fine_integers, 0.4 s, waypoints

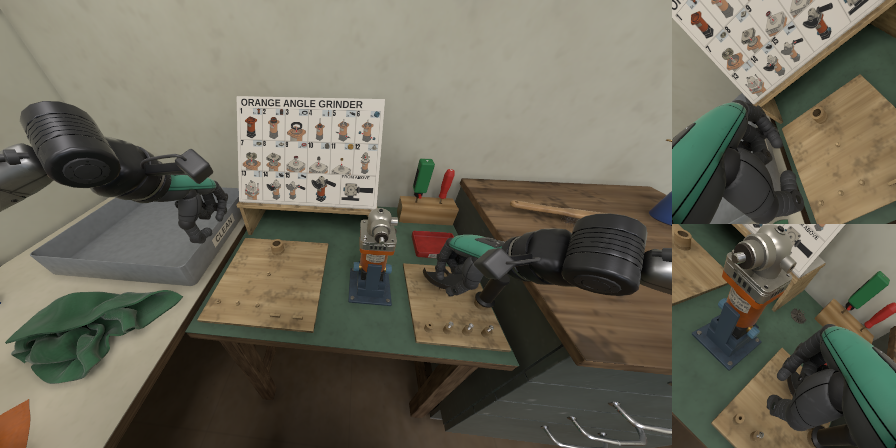R 411 -208 163, 2 13 -99, 98 20 4, 9, tips 15 30 124, 15 63 125, 6 44 74, -10 40 66, -22 39 59. L 469 225 243, 0 0 -100, -100 9 0, 15, tips 17 -26 106, 17 -69 107, 6 -44 74, -10 -40 66, -21 -39 59. Base. Head 0 31. Camera 153 0 518, 77 0 -64, 0 -100 0
41129,-20758,16260,-19343,-23839,-1674,882,1472,2979,12441,1549,6326,12518,637,4395,7433,-959,4021,6605,-2177,3902,5916,46929,22451,24289,21118,-23228,59,1541,1726,-2582,10650,1734,-6863,10730,642,-4384,7412,-987,-3994,6607,-2125,-3910,5938,0,0,0,2,5489

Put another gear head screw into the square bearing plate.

38867,-25405,7174,-18130,-23509,-2985,765,1488,3021,12437,1537,6364,12520,633,4386,7432,-960,4025,6615,-2163,3895,5912,46970,22479,24273,21127,-23229,44,1599,1729,-2529,10605,1735,-6857,10734,641,-4383,7402,-997,-4044,6562,-2101,-3903,5928,8,7,-1,10,5491
